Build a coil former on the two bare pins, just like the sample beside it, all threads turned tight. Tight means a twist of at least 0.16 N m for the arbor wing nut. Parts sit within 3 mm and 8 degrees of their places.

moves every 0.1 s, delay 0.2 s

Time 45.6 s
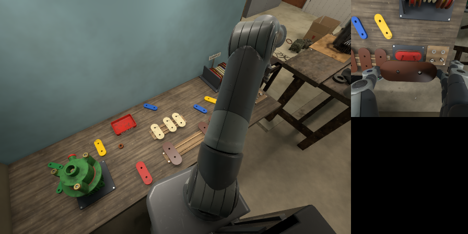C555 R607663421502600501584497554141t500415676i530606671m500579679r470600675e548558348 E477555

hold
R500500500
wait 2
R500509500501500501500
R500518500502500502500
R501520499504500503500
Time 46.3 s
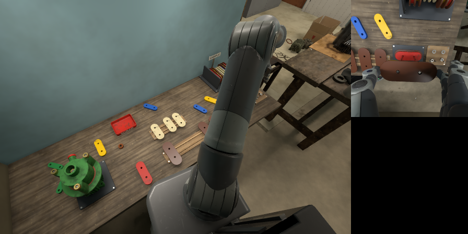C555 R607663421502600501584497554141t500415676i530606671m500579679r470600675e548558348 E477555

R501516498508499505500
R501513498509499506500
R501513498509500506500
R501513499509500506500
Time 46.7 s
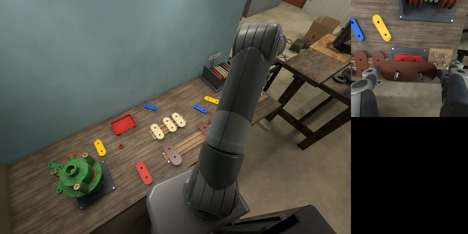C555 R607671421497600508584498554141t500415676i530606671m500579679r470600675e552559347 E477555

R501512498510500506500
R501512498510500506500
R501513498509500506500
R501513498509500506500
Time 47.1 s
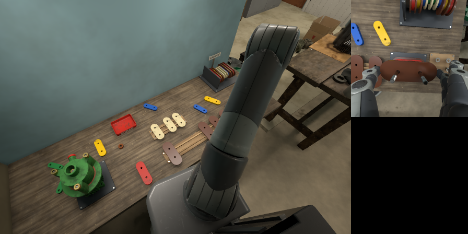C555 R607677421488597522584498554141t500415676i530606671m500579679r470600675e560558343 E477555

R501514498509500506500
R501520498507500505500
R501527499505500504500
R501530499503500502500
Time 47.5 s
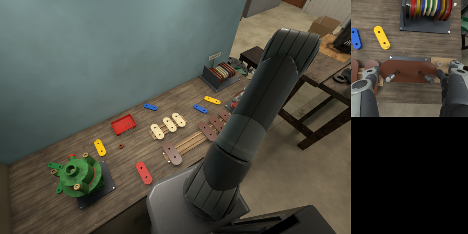C555 R607683421480592535584498554141t500415676i530606671m500579679r470600675e569559338 E477555

R501528499
R500520499t500510503m500488502
R500513500
R500507500
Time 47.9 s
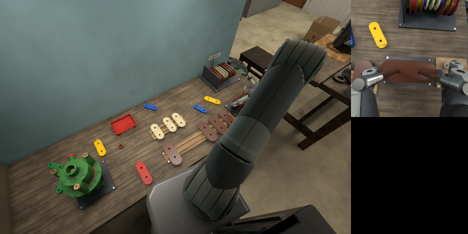C555 R607695421477589539584498554141t500415676i530606671m500579679r470600675e576566338 E477555

hold
hold
R500499500
Rt500507502i500501499m500490502
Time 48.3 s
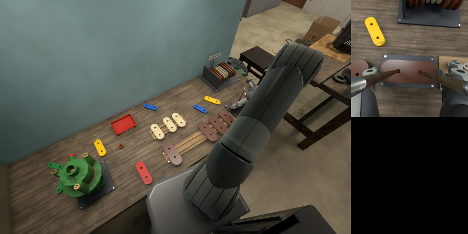C555 R607699421477589539584498554140t500416677i530606671m500580678r470600675e578568339 E477555

R500500500t500502501m500497501
Rt500499500i500501500m500501500
R500497500t500498500m500502500
R500493500t500497500m500503500
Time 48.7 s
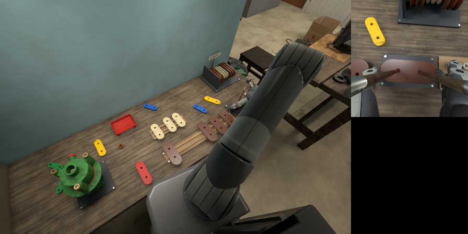C555 R607699420477589539584498554140t500416677i530605672m500580678r470600675e578568339 E477555

R500487500t500496500m500504500
R500485500t500495500i500510493m500507500r500512493
R499490499i500514490m500506500r500518488
Rr500517488
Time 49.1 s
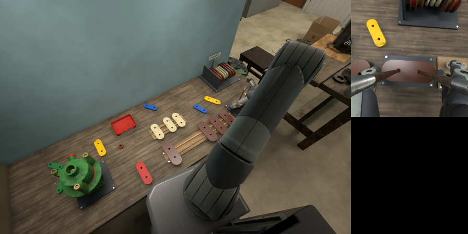C555 R607697421477589539584498554147t500413676i530606671m500583678r470600675e577566338 E477555

R500500500t500499500i500510492r500510492
Ri500506494
R500498500t500504500i500505495m500496500r500511490
R500486500499500501500t500512500m500488500
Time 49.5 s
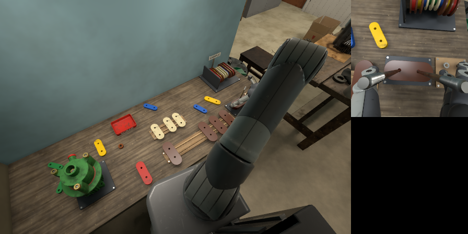C555 R607693420477589539584498554152t500408676i530620662m500590678r470613666e576565338 E477555

R500474500498500500500
R499469501493500496500t500510499m500489499
R498470503487500493500t500508499m500496499
R497472504483500490500m500496500
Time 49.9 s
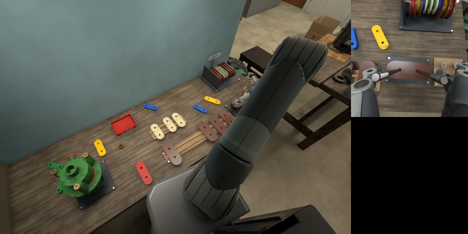C555 R607689420477589538584499554143t500415677i530620661m500582679r470618663e573562337 E477555

R498474503482500489500t500498500i500505496m500495501r500505495
R498472503483500489500t500507502i500502498m500480502r500503498
R497469503484499489500t500502500i500505496m500498500r500506495
R490460500489498492500t500507501i500503497m500492501r500505496
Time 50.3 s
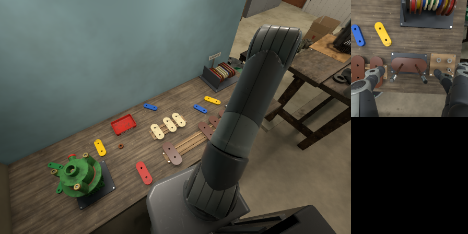C555 R607676421487597520584500554127t500424676i530620661m500574678r470619662e558558344 E477555

R481454495494496496500t500500499i500505496m500509499r500504496
R464467486498492499500i500505496m500506499
R448487481499488500500
R440496480499487500500i500501499
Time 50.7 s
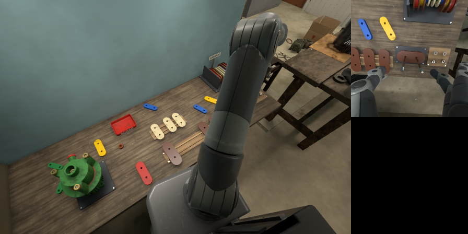C555 R604660420500600502583499555115t500427677i530621660m500565679r470623658e547554345 E477555

R440496480499487500500i500501499
R441496479499487500500
R441497479499487500500
R441497479499487500500
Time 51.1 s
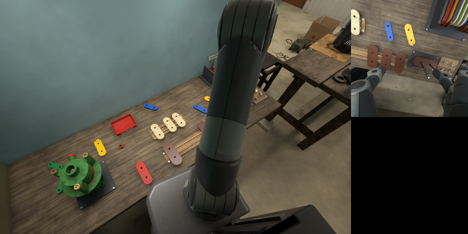C555 R578653412500600501571499571122t500426676i530623658m500571678r470625657e534541334 E477555

R442497479499488501500
R442497479499488501500
R441497480499487500500
R441497479499487500500
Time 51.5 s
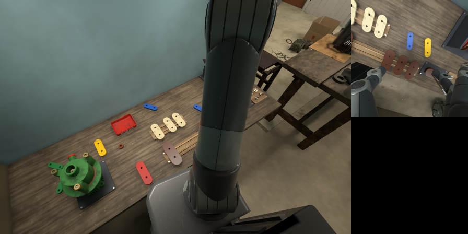C555 R552652403501600501556499583122t500426676i530623658m500571678r470625657e525532322 E477555

R442497479499487500500
R442497479500488501500
R442498480500488501500
R442499480499487500500
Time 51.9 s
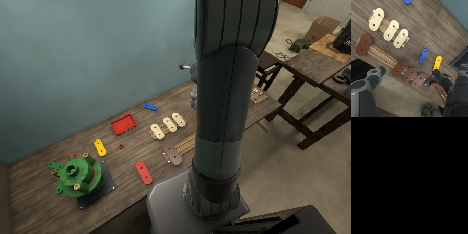C555 R526651394501600501538499593122t500426676i530623658m500572678r470625657e519527311 E477555

R441501480499487500500
R442503479500488501500
R442505479500488501500
R443509480500487501500
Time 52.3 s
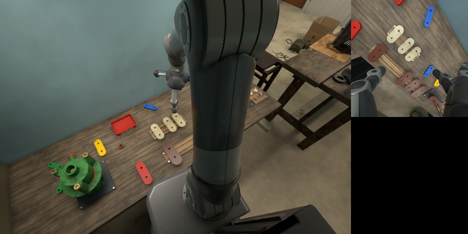C555 R503650386501600501521499598122t500426676i530623658m500572678r470625657e514525305 E477555

R444515481499487501500
R445521480499488501500
R446524481500489501500
R447526481500489501500
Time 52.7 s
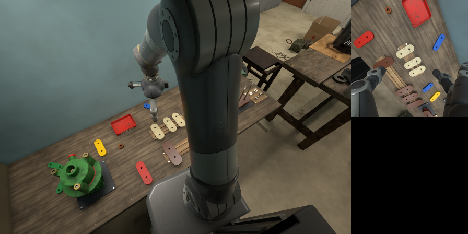C555 R477654377501600501502499600122t500426676i530623658m500572678r470625657e507526305 E477555

R448527482500489501500
R449528482501489501500
R448528482501489501500
R448528482500489500500
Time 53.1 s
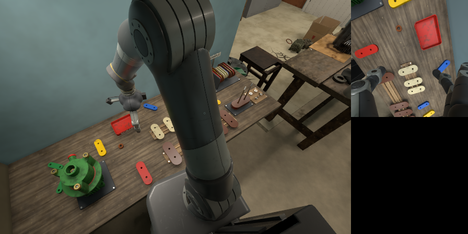C555 R449666368500600500482500598122t500426676i530623658m500572678r470625657e496531311 E477555

R448528481500488500500
R449527481500488501500
R450526482501489502500
R453525484501490501500
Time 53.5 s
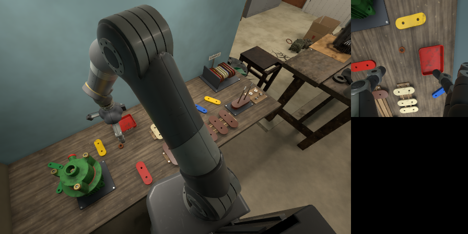C555 R426679360501600500464500593122t500426676i530623658m500572678r470625657e481540317 E477555

R457523486500491501500
R465519488500492501500
R473515490501494501500
R480510493501496501500
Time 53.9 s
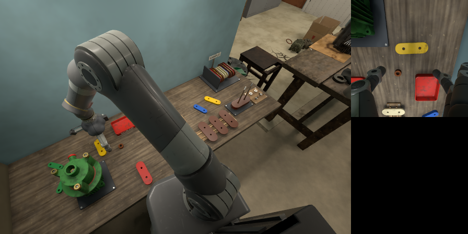C555 R405690353500600501450500587122t500426676i530623658m500572678r470625657e466552319 E477555

R487506496500497501500
R494503498
hold
hold
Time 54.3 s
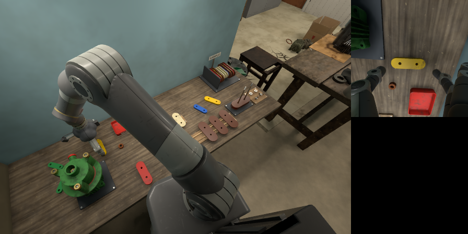C555 R395695350500600501444499583122t500426676i530623658m500572678r470625657e460558319 E477555

hold
hold
R501508500
R501517500
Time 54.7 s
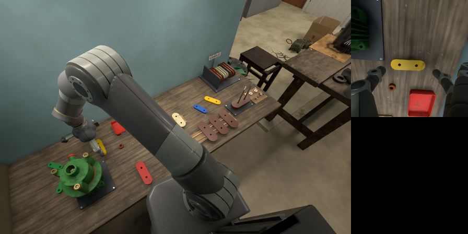C555 R394696349499600501444499583122t500426676i530623658m500572678r470625657e459558319 E477555

R500520500500501500500
R500519500
R500516500
R500512500
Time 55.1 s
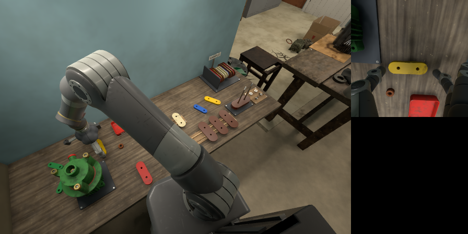C555 R395703349500600501444499583122t500426676i530623658m500572678r470625657e457561320 E477555

R501506500
hold
hold
Rt500505500m500496500
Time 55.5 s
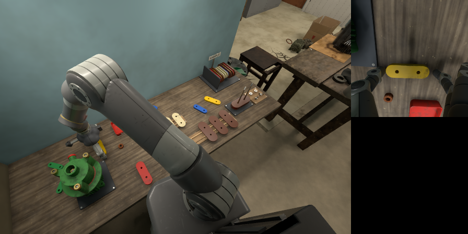C555 R394706349500600501444499583122t500426676i530623658m500572678r470625657e455564321 E477555

Rm500495500
hold
Rt500505500m500494500
Rm500494500
Rm500494500
Rt500500501m500493501
Rm500493501
Rm500493501
hold
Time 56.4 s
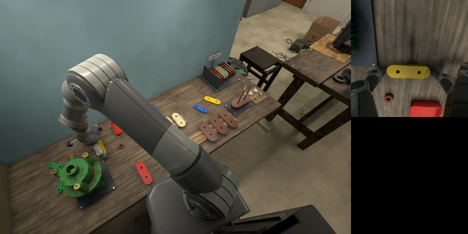C555 R394706349500600501444499583115t500428675i530623658m500567677r470625657e455564321 E477555

Rm500494500
hold
Rm500499500
Rt500505500i500501499m500495501r500499501
Rt500509501i500498502m500490501r500494505
Rt500511501i500493506m500485501r500493506
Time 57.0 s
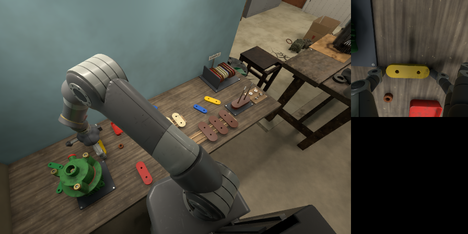C555 R394706349499600501444499583112t500427676i530623658m500563678r470625657e455564321 E477555

R501501500i500490508r500492506
R501493500t500511501i500490508m500484500r500492506
R504482501i500492506r500492506
R516471505500503500500t500511501i500495504r500492505
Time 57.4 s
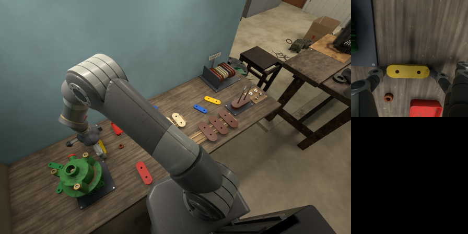C555 R395706349499600501444499583109t500429676i530616665m500561678r470617663e456564321 E477555

R530466510500507500500r500492505
R541468514500509500500i500497502r500492505
R549471516499510500500r500492505
R553471517499511499500r500492505
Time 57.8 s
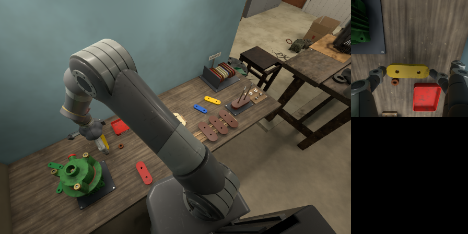C555 R404693352499600502450498587109t500429676i530608670m500561678r470608669e463555319 E477555

R553471517499511499500r500491504e538473497
R552472516500511499500e538475495
R552472516500511499500r500495502e536477491
R552472517499511499500e534479488
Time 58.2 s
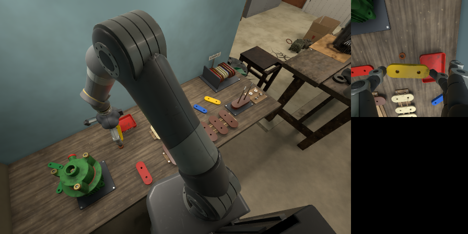C555 R427681359499600501465499594109t500429676i530606672m500561678r470598675e480541317 E477555

R552472517499511499500
R552472517500512499500
R553472517500512499500
R553473517499511499500
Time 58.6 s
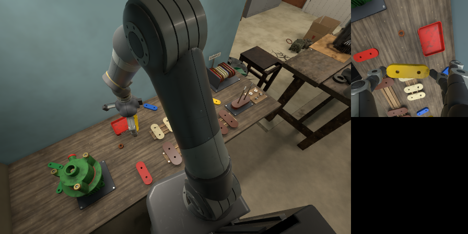C555 R447670365499600501480499598109t500430676i530606672m500561678r470595676e495531312 E477555

R553474518499511499500
R554478518500511499500
R556483518500512499500
R558488518500512499500
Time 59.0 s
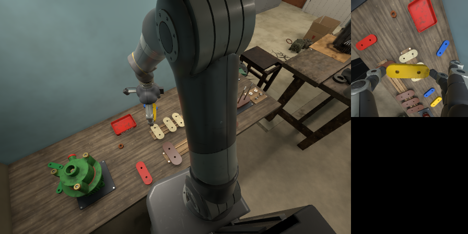C555 R471657373499600501498499600109t500429676i530606672m500561678r470595676e507526304 E477555

R558493519500512500500
R558497519500513500500
R558499519500513499500
R558500519500512499500
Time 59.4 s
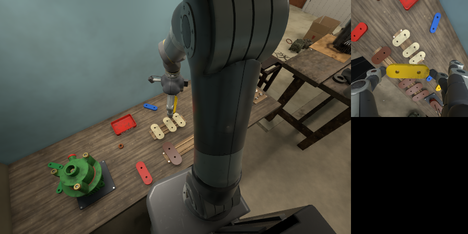C555 R500652381499600501519499598109t500429676i530606672m500561678r470595676e515524302 E477555

R559500519500512499500
R559500519500513499500
R559500519500513499500
R559500518501512499500
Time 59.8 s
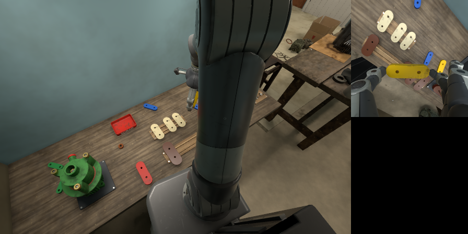C555 R527651389500600501537499593109t500429676i530606672m500561678r470595676e519525307 E477555

R558500518501512499500
R558500519500512500500
R559500519500513500500
R559501519501513499500
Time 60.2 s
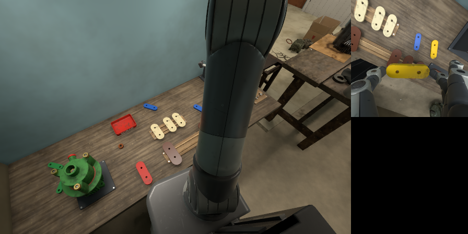C555 R553651397500600501555499584109t500429676i530606672m500561678r470595676e524529316 E477555

R558501518501512499500
R558502518501512499500
R558504518501512499500
R553506517501511500500
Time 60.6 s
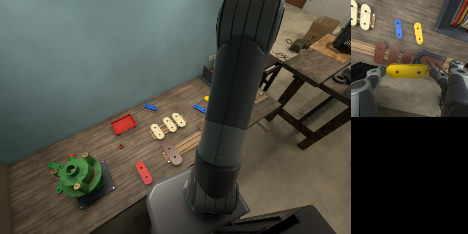C555 R579652405501600500570499572109t500429676i530606672m500561678r470595676e533536328 E477555

R547507515501510500500
R539507512500509499500
R530506510500507499500
R521504507501504499500
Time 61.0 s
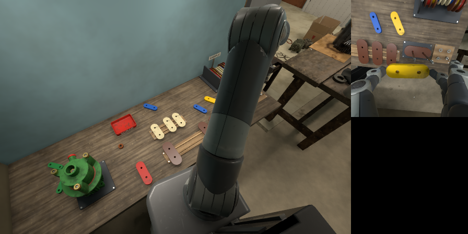C555 R600654411500600500580500560109t500429676i530606672m500561678r470595676e544547339 E477555

R514503504501503499500
R506501502
R501500501
hold
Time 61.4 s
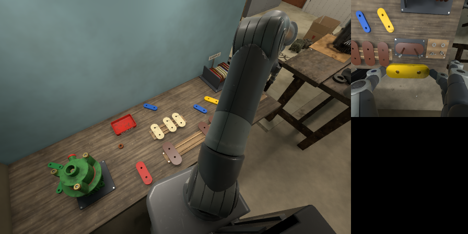C555 R611657415501600500585499553109t500429676i530606672m500561678r470595676e549554344 E477555

hold
hold
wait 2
R496500506
R492500513
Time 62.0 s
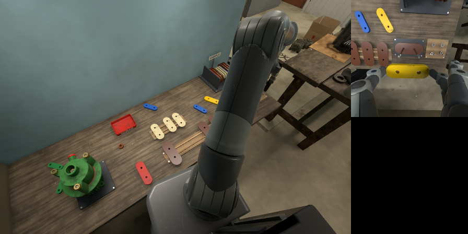C555 R611657415501600501585498553109t500429676i530606672m500561678r470595676e549554344 E477555

R490502517500501500500
R491502516
R494505509
R498507503
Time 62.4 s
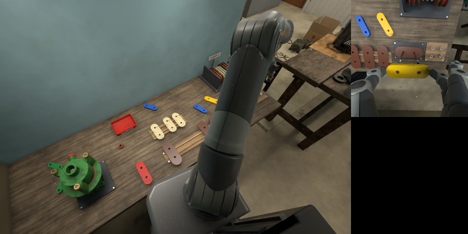C555 R609657418501600501585499553109t500429676i530606672m500561678r470595676e549556346 E477555

R499507500501500500500
R500505500
R500503500
hold
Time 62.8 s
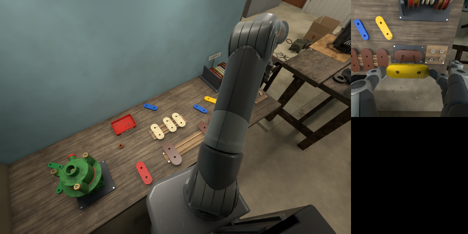C555 R607660422501600501585498552109t500429676i530606672m500561678r470595676e548558348 E477555

hold
hold
hold
R500510500501500500500
R500520499502500501500
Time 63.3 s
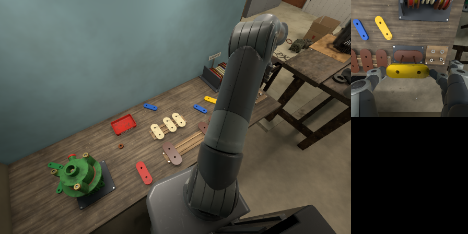C555 R607660422501600501585498552109t500429676i530606672m500561678r470595676e548558348 E477555

R501522499505500503500
R502518498508500505500
R501515498510500506500
R501515498510500506500
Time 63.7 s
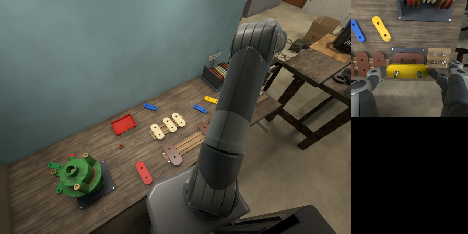C555 R607668422498600507585498552109t500429676i530606672m500561678r470595676e550559348 E477555

R501516498510500506500
R501516498510500507500
R501515498510500507500
R501516499510500506500
